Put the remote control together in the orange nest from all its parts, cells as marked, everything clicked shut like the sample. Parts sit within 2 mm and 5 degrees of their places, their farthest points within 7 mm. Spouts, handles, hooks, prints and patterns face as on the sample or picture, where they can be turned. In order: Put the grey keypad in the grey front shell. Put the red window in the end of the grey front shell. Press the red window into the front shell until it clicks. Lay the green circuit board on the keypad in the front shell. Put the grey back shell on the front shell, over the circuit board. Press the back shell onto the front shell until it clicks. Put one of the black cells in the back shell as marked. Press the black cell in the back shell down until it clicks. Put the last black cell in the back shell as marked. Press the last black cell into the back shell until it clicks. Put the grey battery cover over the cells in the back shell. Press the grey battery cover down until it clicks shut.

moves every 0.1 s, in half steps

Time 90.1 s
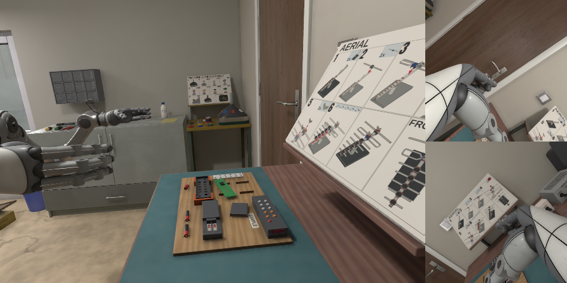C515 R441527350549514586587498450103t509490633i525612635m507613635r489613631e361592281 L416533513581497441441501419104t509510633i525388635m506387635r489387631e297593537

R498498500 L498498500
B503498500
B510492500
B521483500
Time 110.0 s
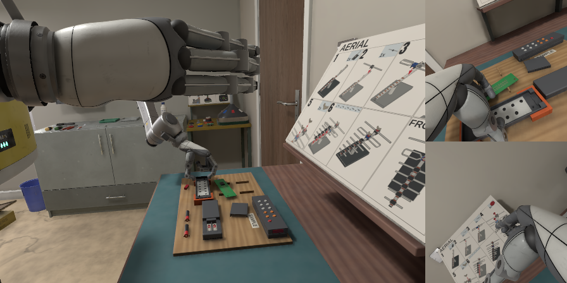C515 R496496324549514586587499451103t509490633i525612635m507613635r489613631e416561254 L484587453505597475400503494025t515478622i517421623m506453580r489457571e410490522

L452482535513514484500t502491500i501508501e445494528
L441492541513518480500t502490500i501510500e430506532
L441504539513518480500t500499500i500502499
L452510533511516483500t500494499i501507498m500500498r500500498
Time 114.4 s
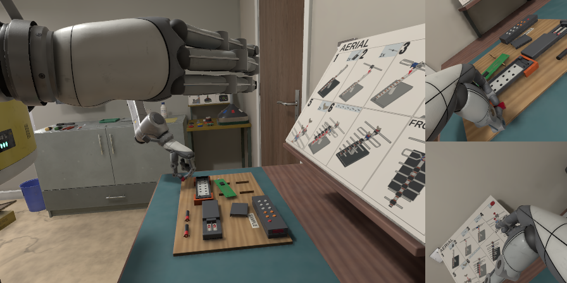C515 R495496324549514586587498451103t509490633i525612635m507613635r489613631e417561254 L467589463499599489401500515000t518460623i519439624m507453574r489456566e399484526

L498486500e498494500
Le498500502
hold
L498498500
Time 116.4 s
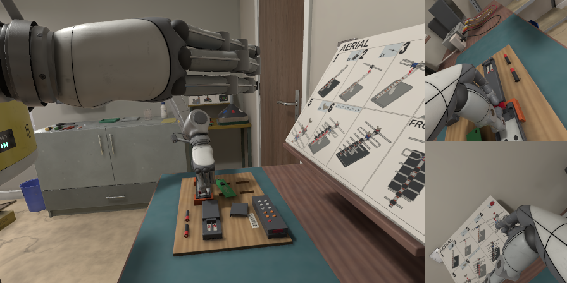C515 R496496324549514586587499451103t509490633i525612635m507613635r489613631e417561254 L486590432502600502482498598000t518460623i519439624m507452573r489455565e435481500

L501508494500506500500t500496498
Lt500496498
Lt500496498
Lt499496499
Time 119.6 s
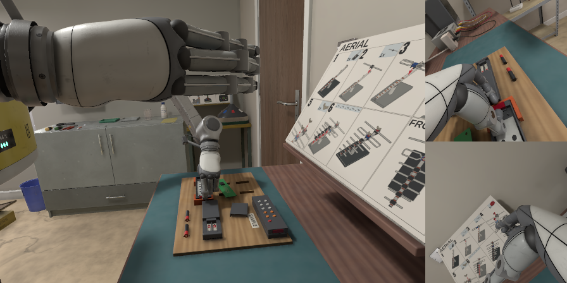C515 R496496324549514586587499451103t509490633i525612635m507613635r489613631e416561254 L487593432487599500487499599005t517464622i518434624m507452573r489455565e441486494

L502474500500498498500t500499500i500500501m500500502r500501502
L508480501499496496500i500501500m500501504r500501504
L510488504499496496500t501497500i501504499m500501507r500501506
L504494503t501495500i501506499
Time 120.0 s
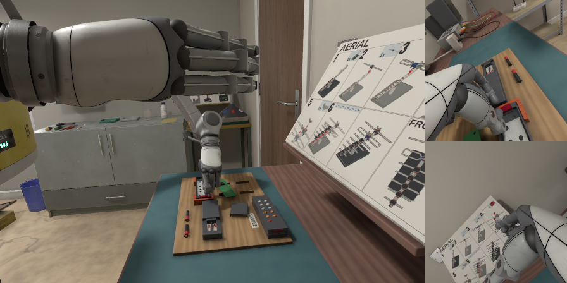C515 R496496324549514586587498451103t509490633i525612635m507613635r489613631e416561254 L489590432489599499485499599002t518462622i519436624m507453578r489457570e440484495

L500496502498498498500
Lt501495500i500505500
Lt501495500i500504500
Lt501495500i501505500
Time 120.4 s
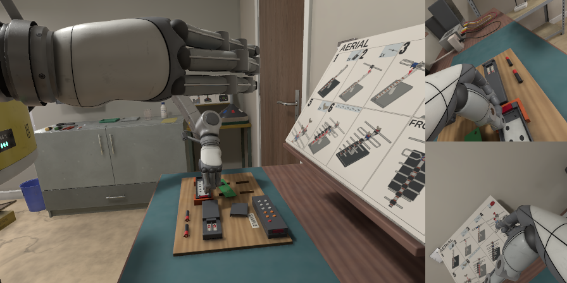C515 R496496324549514586587498451103t509490633i525612635m507613635r489613631e416561254 L489590432490599498484500599000t519456622i519442624m507453580r489456571e439484496

Lt500499499i500502499
L494506501t500495498i501506497m500500498r500500498
L486516500t500497499i500504498m500500496r500500497
L486520500r500500497
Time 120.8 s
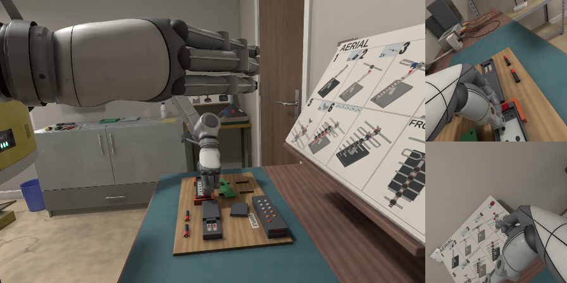C515 R496496324549514586587499451103t509490633i525612635m507613635r489613631e416561254 L487592432490599498484500599000t519456622i519443623m507453577r489456569e439485496

L492516501t500497499m500500497r500500497
L496514499m500500497r500500497
L498516502t501494498i501505498r500499498
L498520502t501489496i502509495r500499498
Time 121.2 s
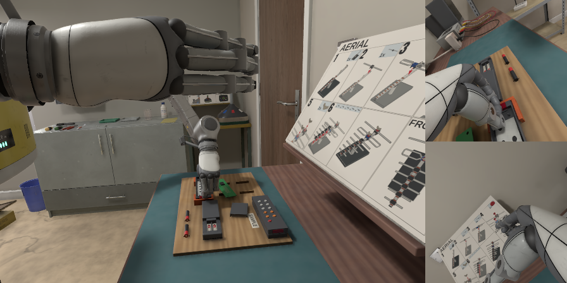C515 R495496324549514586587498451103t509490633i525612635m507613635r489613631e416561254 L487594432490599498484500599000t519456621i520444622m507453574r489456566e439487496

L498524502t502485494i503513493m500500497r500499497
L497526504t501485495m500500497
L497526504t501485495m500500497r500499497
Lt501485496m500499497r500499497
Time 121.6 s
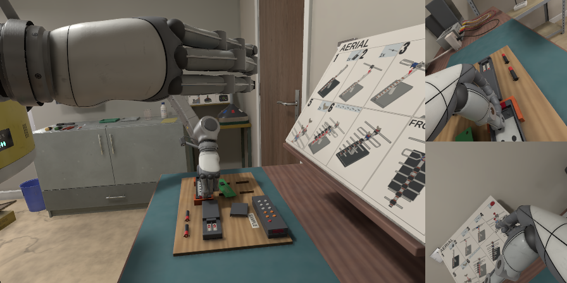C515 R495496324549514586587498451103t509490633i525612635m507613635r489613631e416561255 L487594432490599498484500599000t519456620i520445621m507453571r489455563e440488496

Lt501485496i502511495
L496520501t501485496m500499498r500499498
L496508501t501485496
L496496501t501488496i501509496r500500501
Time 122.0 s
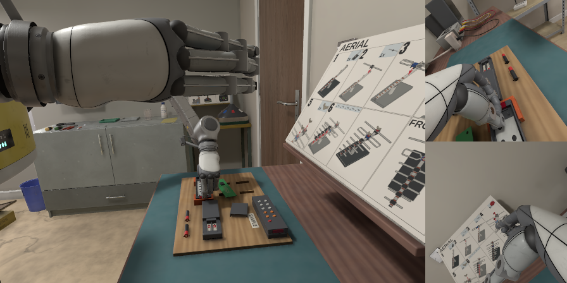C515 R496496324549514586587499451103t509490633i525612635m507613635r489613631e417561255 L487594432490599498484500599000t519455621i521445622m507452568r489454560e440487496

L496486501t500497499i500502499m499501505r500502505
L500478502500500500500t498506500i498493501m499502508r500502508
L506470503t498509501i498490502m500501507r500500507
L506472503r500501506
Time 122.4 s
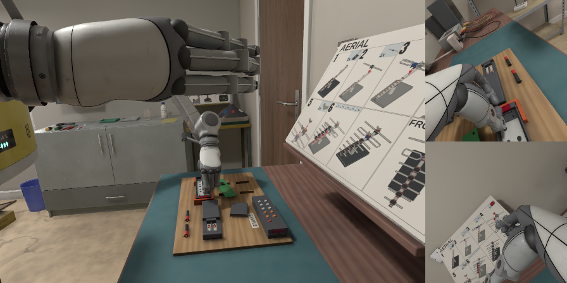C515 R496496324549514586587498451103t509490633i525612635m507613635r489613631e417561254 L488589432490599499484500599000t518461622i519437623m507454576r489455568e439484496

L504484501i499495501m500500502r500501504
L502494502m500500502
Lt500501500m500500502
Lm500500502
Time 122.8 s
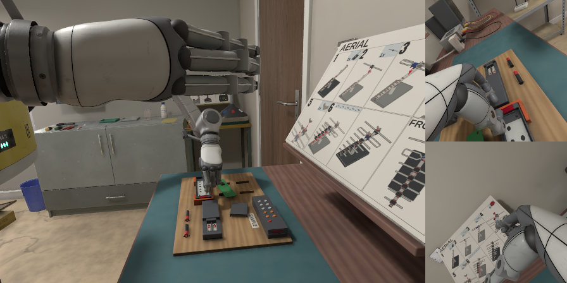C515 R496496324549514586587499451103t509490633i525612635m507613635r489613631e417561254 L489588432490599499484500599005t517464622i518434624m507454579r489456571e439482495

Lm500500502
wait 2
L503490509498514498500t500502500i500499500
L508482515496530497500t499505500i499496500
L513484522495544495500t499508500i499492500
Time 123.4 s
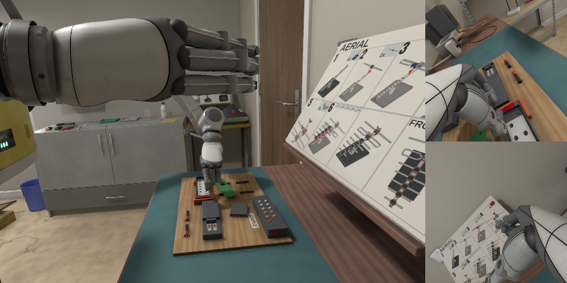C515 R496496324549514586587498451103t509490633i525612635m507613635r489613631e416561254 L490586434491600498495501600008t517466622i518432624m507454580r489456571e440483495

L518488527495554493500t498510500i499490500e517536482
L520492529497558493500t499508500i499492499
L519494531499558494500t499505500
L517496531499558494500
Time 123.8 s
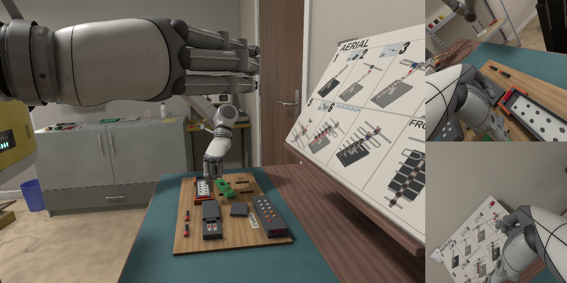C515 R496496324549514586587498451103t509490633i525612635m507613635r489613631e417561254 L495585440495600498537503593022t515476622i517422623m507454580r489456571e444488490

L518498529501558494500
L518500529505560495500e530538450
L518500529509560497500
L520502527510558502500
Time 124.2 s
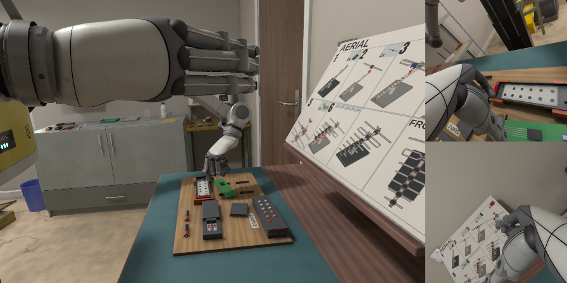C515 R496496324549514586587498451103t509490633i525612635m507613635r489613631e417561254 L499585447499600501574500568023t515477622i517422623m507454580r489456571e449494481

L520504527512558504500e528546425
L517506523514552504500
L513508520513542506500
L508510515509530505500
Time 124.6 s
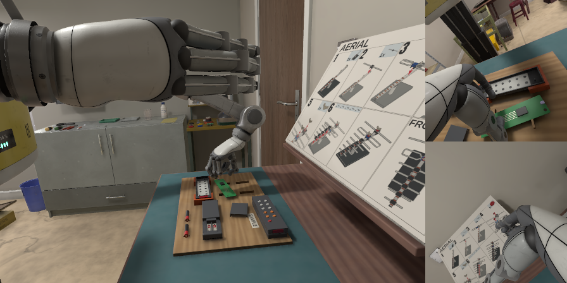C515 R496496324549514586587499451103t509490633i525612635m507613635r489613631e417561254 L504586452497600509594500535024t515477622i517422623m507454580r489456571e455502467

L503508509506518503500
L499504504504510501500
hold
hold
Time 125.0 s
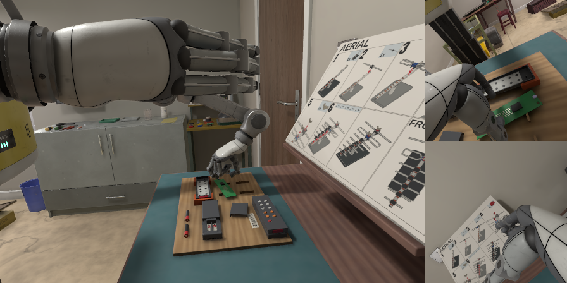C515 R496496324549514586587499451103t509490633i525612635m507613635r489613631e417561254 L505587453496599512596500527024t515477622i517422623m507454580r489456571e456506462

hold
hold
hold
L494498501
L492498501
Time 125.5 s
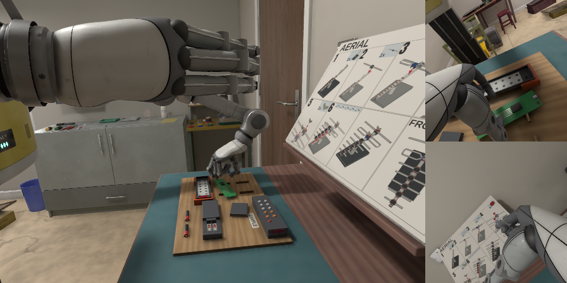C515 R496496324549514586587499451103t509490633i525612635m507613635r489613631e417561254 L504587453496599512596500527024t515477622i517422623m507454580r489456571e456505462

hold
hold
hold
L496512501
L496528501
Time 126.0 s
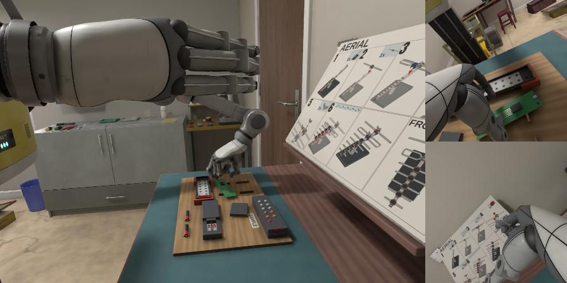C515 R496496324549514586587498451103t509490633i525612635m507613635r489613631e417561254 L504588453496599512596500527024t515477622i517422623m507454580r489456571e456506462

L496534501
L496532501
L496526501
L494518501
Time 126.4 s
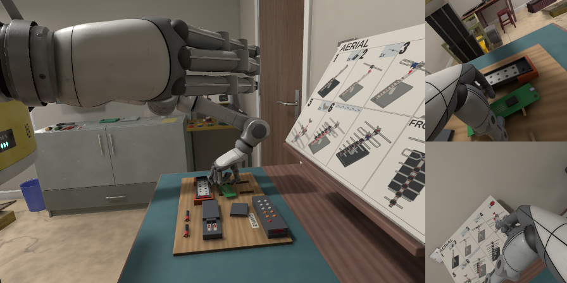C515 R496496324549514586587499451103t509490633i525612635m507613635r489613631e417561254 L505596453496599512596500527024t515477622i517422623m507454580r489456571e455514459

L494510501
L493504503
hold
Lt500498500i500501500
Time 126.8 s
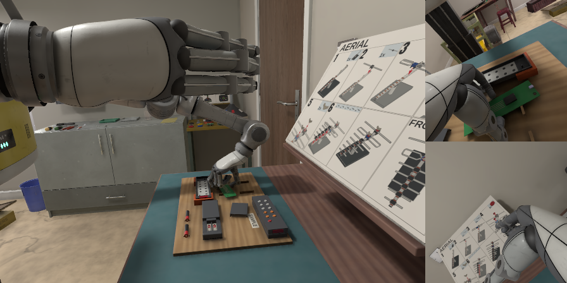C515 R496496324549514586587498451103t509490633i525612635m507613635r489613631e417561254 L504598453496599512596500527023t515477622i517422623m507454580r489456571e455516458

L494498501t501494500i501505500
hold
Lt501495500i501504501
Lt500498499i500501499
Lt500495498i500504498m500499498r500500498
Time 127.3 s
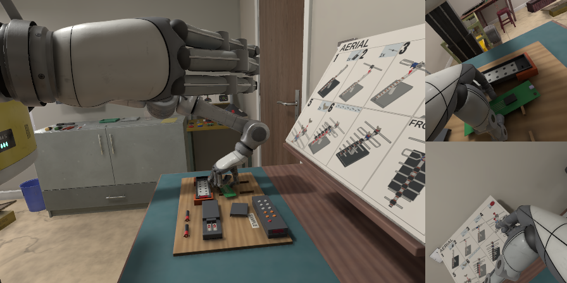C515 R496496324549514586587499451103t509490633i525612635m507613635r489613631e417561254 L504597453496599512596500527018t516473622i518424623m507454580r489456571e455516458

Lm500500497r500500497
L496494501t500495499i500505499m500500496r500500497
L494488501t500496500i501505499m500500497r500500497
L494474501m500500497r500500497
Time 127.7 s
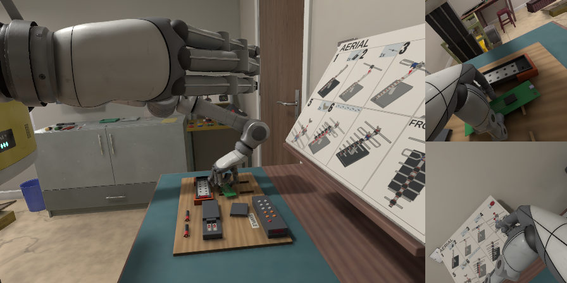C515 R496496324549514586587499451103t509490633i525612635m507613635r489613631e417561254 L504596453496599512596500527017t516472622i517426623m507453575r489456568e455515459

L493462503t500495499m500500497
L494458501t500495499r500499498
L494462501
L496474501
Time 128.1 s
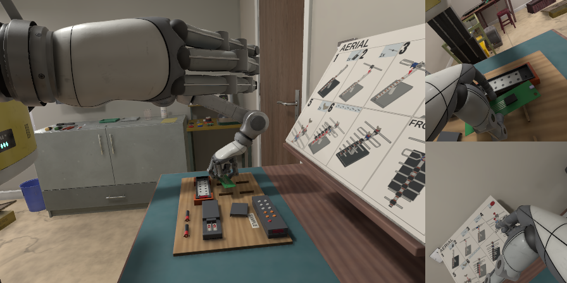C515 R496496324549514586587498451103t509490633i525612635m507613635r489613631e417561254 L504588453497599512596500527016t516472622i518426623m507453573r489455565e456506463

L496486501
hold
hold
hold
L489494504493482493500
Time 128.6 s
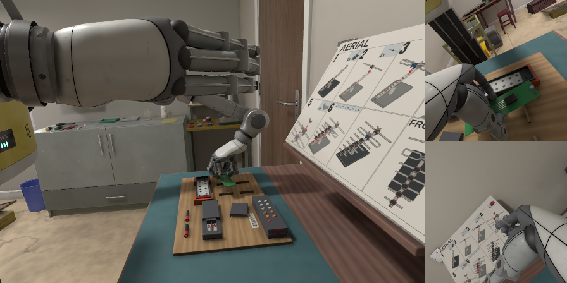C515 R496496324549514586587499451103t509490633i525612635m507613635r489613631e417561254 L504587453496599512596500527016t516472622i518426623m507453573r489455565e456505463

L485490506486464488500e476478575
L480484509476448484500
L478482509470438483500
L477480507468434485500
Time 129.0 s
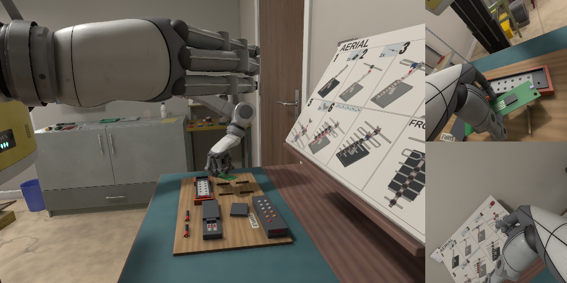C515 R496496324549514586587498451103t509490633i525612635m507613635r489613631e417561254 L502585454506600498581497559016t516472622i518426623m507453573r489455565e447498485

L477482507469434491500
L479484505472434498500
L481490503475434502500
L481496503479434507500
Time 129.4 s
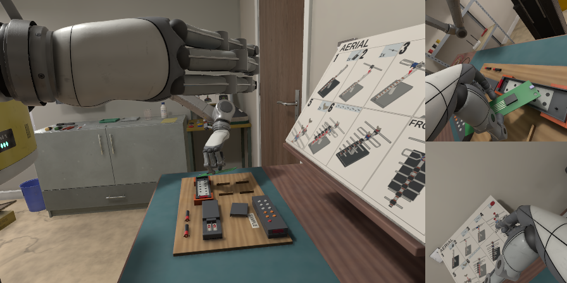C515 R496496324549514586587498451103t509490633i525612635m507613635r489613631e416561254 L498582454514598484543509590017t516472622i518426623m507453573r489455565e432498505

L481502503482434511500
L481506503486434512500
L481506503488434512500
L482506501490434515500e448498536
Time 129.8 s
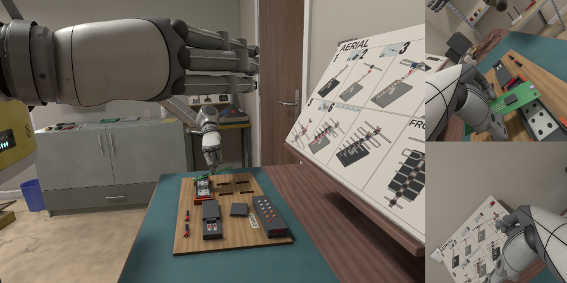C515 R496496324549514586587498451103t509490633i525612635m507613635r489613631e417561254 L495583454514597481494520598017t516472622i518426623m507453573r489455565e419500516

L480510501494432515500e457490530
L482510499496432516500
L482508499498434516500
L482508499500434514500t500494499i500506499m500499499r500499498
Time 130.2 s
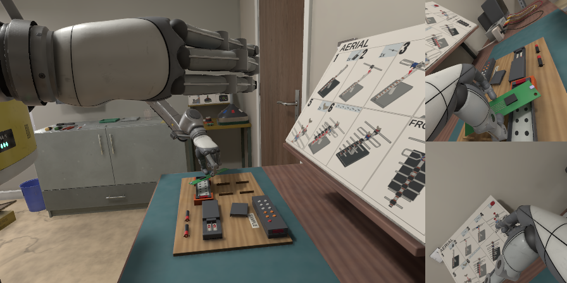C515 R496496324549514586587498451103t509490633i525612635m507613635r489613631e417561254 L491585454510598484445519581017t516472622i518426623m507453573r489455565e411496521

L484506500502432514500
L482504497504432515500
L484502498506432513500t501493498i501507498m500500499
L484504498508434511500
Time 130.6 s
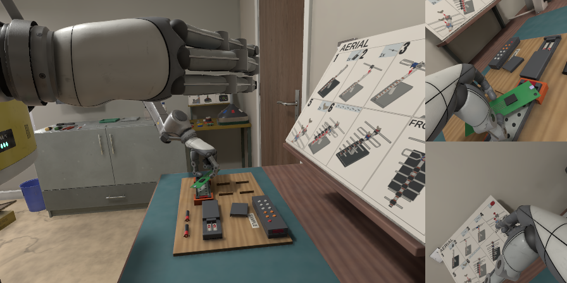C515 R496496324549514586587498451103t509490633i525612635m507613635r489613631e417561254 L488587454506599490410510543017t516472623i517426624m507452572r489454563e412488520

L482508499508436511500t501491497i502508497m500500498r500500499
L484508500509442509500e541486472
L486510500509450507500t501491498i501509497m500499497r500499498e543490470
L490510498507466505500
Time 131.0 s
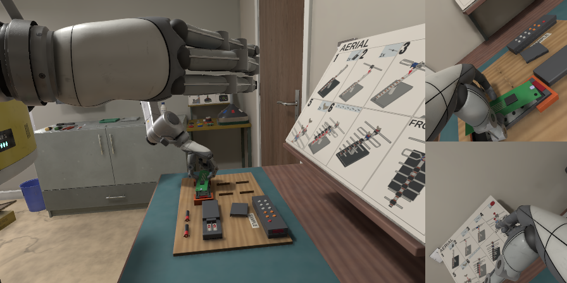C515 R496496324549514586587498451103t509490633i525612635m507613635r489613631e417561254 L485588454502600497400502501017t516471622i518426624m507452569r489454562e419485515

L492510499505480505500
L494506499504490503500
hold
hold
